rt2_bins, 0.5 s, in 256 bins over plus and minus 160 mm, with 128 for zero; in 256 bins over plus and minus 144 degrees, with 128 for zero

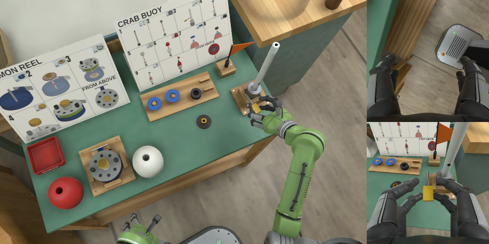R 510 -414 145, 81 1 -59, 1 -100 -1, 33, tips 18 -24 146, 18 24 147, -18 17 145, -18 -17 145. L 325 110 56, 8 -11 -99, -92 -38 -4, 126, tips 18 74 147, 18 -74 147, -18 -74 147, -18 74 147. Camera 281 -1 1157, 28 -16 -95, -48 -87 0

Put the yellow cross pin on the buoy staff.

0 115 98 140 128 128 125 188 128 128 128 128 128 128 128 128 128 128 128 128 128 128 128 128 128 128 0 128 128 128 128 128 128 128 128 128 128 128 128
